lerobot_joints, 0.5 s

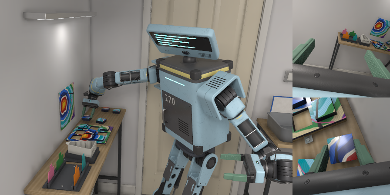R joints 90 31 122 62 -70 -95 34, 378 -624 45, 44 46 -77, 73 -69 1, 54. L joints -24 27 68 111 128 -83 117, 230 506 259, 77 -63 -7, -63 -78 5, 110. Torso joints 507. Base. Camera 919 1077 782, -49 -82 -31, -87 50 5
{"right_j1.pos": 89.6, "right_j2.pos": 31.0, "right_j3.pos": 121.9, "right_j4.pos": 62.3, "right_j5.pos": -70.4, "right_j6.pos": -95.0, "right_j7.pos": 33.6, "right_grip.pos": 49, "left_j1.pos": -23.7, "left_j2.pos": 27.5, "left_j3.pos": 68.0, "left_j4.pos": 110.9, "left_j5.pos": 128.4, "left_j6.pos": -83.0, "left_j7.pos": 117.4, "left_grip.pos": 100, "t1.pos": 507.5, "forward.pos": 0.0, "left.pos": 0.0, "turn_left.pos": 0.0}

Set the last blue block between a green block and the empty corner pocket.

{"right_j1.pos": 99.4, "right_j2.pos": 22.7, "right_j3.pos": 120.6, "right_j4.pos": 82.8, "right_j5.pos": -66.1, "right_j6.pos": -89.4, "right_j7.pos": 38.7, "right_grip.pos": 40, "left_j1.pos": -23.7, "left_j2.pos": 27.5, "left_j3.pos": 67.8, "left_j4.pos": 110.8, "left_j5.pos": 128.3, "left_j6.pos": -83.0, "left_j7.pos": 117.3, "left_grip.pos": 100, "t1.pos": 508.4, "forward.pos": 0.0, "left.pos": 0.2, "turn_left.pos": 0.0}
